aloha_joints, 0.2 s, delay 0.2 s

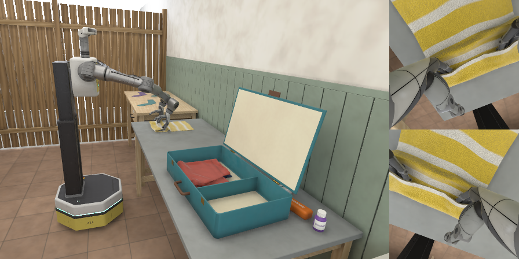R joints 75 25 -96 60 118 -75 52, 578 -81 58, -88 21 -43, 43 -7 -90, 75, tips 11 6 134, 24 98 135, 7 98 136, -10 101 130. L joints 64 28 -76 65 100 -86 59, 574 89 60, -87 -23 -43, -43 -8 90, 86, tips 10 0 134, 25 -104 135, 7 -101 136, -10 -106 131. Torso joints 789. Base. Camera 184 -2140 685, 32 90 -30, 95 -32 5
[1.123, 0.490, -1.318, 1.140, 1.740, -1.494, 1.031, 0.83, 0.010, 0.000, 0.134, 0.025, -0.104, 0.135, 0.007, -0.101, 0.136, -0.010, -0.106, 0.131, 1.309, 0.442, -1.681, 1.052, 2.060, -1.316, 0.914, 0.73, 0.011, 0.006, 0.134, 0.024, 0.098, 0.135, 0.007, 0.098, 0.136, -0.010, 0.101, 0.130, 0.789, 0.000, 0.000, 0.000]

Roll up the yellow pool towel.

[1.091, 0.502, -1.319, 1.172, 1.759, -1.495, 1.038, 0.99, 0.011, 0.000, 0.134, 0.024, -0.106, 0.134, 0.007, -0.132, 0.128, -0.013, -0.115, 0.129, 1.287, 0.461, -1.679, 1.099, 2.078, -1.315, 0.924, 0.82, 0.011, 0.006, 0.134, 0.025, 0.096, 0.135, 0.005, 0.120, 0.133, -0.012, 0.103, 0.131, 0.786, 0.000, 0.000, 0.000]
